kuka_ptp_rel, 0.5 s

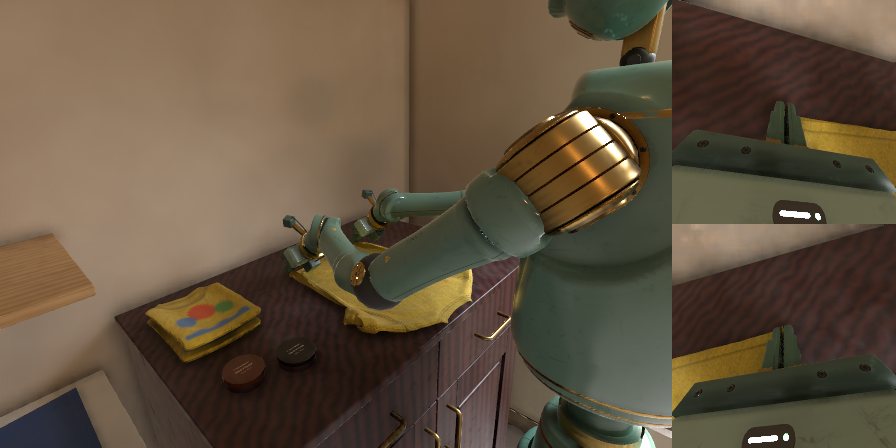R joints 54 7 -51 55 24 -59 -118, 700 -117 24, 74 0 -68, -1 -100 0, 3. L joints 50 5 -39 55 19 -59 -128, 703 131 24, 74 0 -67, 0 -100 0, 3. Torso joints 403. Base. Camera -73 672 487, 69 -64 -35, -70 -72 -6

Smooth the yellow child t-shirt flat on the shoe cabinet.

R: PTP_REL {A1 -0.03, A2 0.10, A3 0.11, A4 -0.17, A5 0.26, A6 0.74, A7 -0.16}
R: GRIP(5.4)
L: PTP_REL {A1 -0.07, A2 0.06, A3 -0.03, A4 0.33, A5 -0.21, A6 -0.19, A7 0.13}
L: GRIP(5.2)
